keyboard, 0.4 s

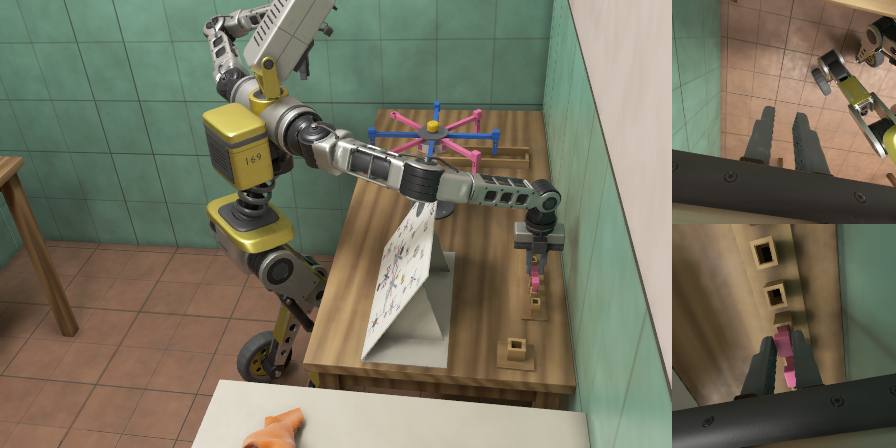R 397 1086 1301, 0 100 0, 98 0 -18, 17. L -163 849 2018, 0 100 0, -23 0 -97, 20. Base. Camera 1165, -5 58 82, 100 8 0

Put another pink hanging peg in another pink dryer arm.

R> r11 x17
